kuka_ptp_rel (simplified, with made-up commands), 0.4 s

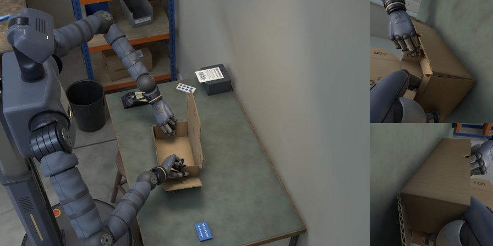R joints 17 49 -55 112 4 -22 -25, 502 -139 37, 83 -7 -56, 8 100 1, 0, tips 14 39 124, 23 52 125, 7 51 125, -10 43 56, -22 42 51. L joints 76 45 -114 104 57 -11 -28, 504 85 43, 51 -10 -85, 11 99 -6, 13, tips 14 -38 124, 23 -67 124, 6 -64 124, -10 -44 55, -22 -42 51. Torso joints 738. Base. Camera 221 -1229 1543, 17 66 -74, 97 -25 0

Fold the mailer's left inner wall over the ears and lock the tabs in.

R: PTP_REL {A1 0.36, A2 -0.06, A3 -0.24, A4 -0.21, A5 0.30, A6 -0.03, A7 -0.08}
L: PTP_REL {A1 -1.40, A2 -0.97, A3 -0.06, A4 -1.91, A5 -0.49, A6 0.56, A7 -0.27}
L: GRIP(0.0)
L: SET_thumb({thumb_x -1.7, thumb_y 0.2, thumb_z -0.1})
L: SET_index({index_x 1.0, index_y -1.3, index_z 1.0})
